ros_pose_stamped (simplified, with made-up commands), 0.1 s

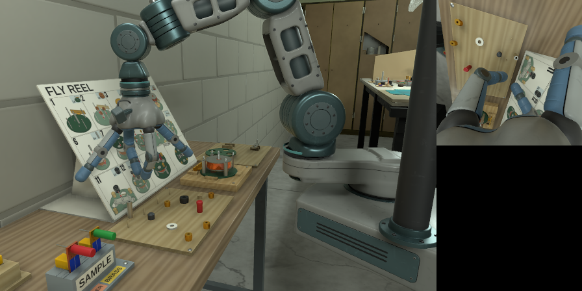R 385 420 94, 0 -1 -100, 100 1 0, 16, tips 0 -18 158, 124 0 138, 0 18 158, -124 0 138. Base. Camera -233 713 317, 75 -62 -25, -64 -77 -1
pose: {position: {x: 0.3852, y: 0.4204, z: 0.0943}, orientation: {x: 0.704, y: 0.710, z: -0.003, w: 0.001}}
gripper: {position: 0.0164}
thumb: {thumb_x: 0.0000, thumb_y: -0.0176, thumb_z: 0.1575}
index: {index_x: 0.1240, index_y: 0.0000, index_z: 0.1382}
middle: {middle_x: 0.0000, middle_y: 0.0178, middle_z: 0.1579}
ring: {ring_x: -0.1238, ring_y: 0.0000, ring_z: 0.1383}
base: {forward: 0.0000, left: 0.0000, turn_left: 0.000}

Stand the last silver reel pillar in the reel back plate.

pose: {position: {x: 0.3745, y: 0.4488, z: 0.0893}, orientation: {x: 0.754, y: 0.657, z: 0.001, w: 0.000}}
gripper: {position: 0.0162}
thumb: {thumb_x: 0.0000, thumb_y: -0.0173, thumb_z: 0.1575}
index: {index_x: 0.1236, index_y: 0.0000, index_z: 0.1388}
middle: {middle_x: 0.0000, middle_y: 0.0177, middle_z: 0.1577}
ring: {ring_x: -0.1239, ring_y: 0.0000, ring_z: 0.1383}
base: {forward: 0.0000, left: 0.0000, turn_left: 0.001}
